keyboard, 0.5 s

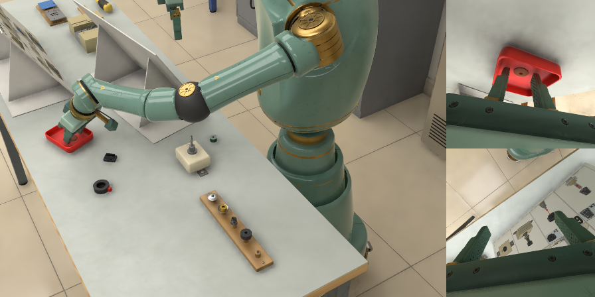R -166 842 1548, 0 100 0, 16 0 -99, 110. L -443 1010 1264, -42 86 29, -53 3 -85, 37. Base. Camera 1032, -2 65 76, 100 3 0

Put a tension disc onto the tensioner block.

L> r45 i2 q4 l2
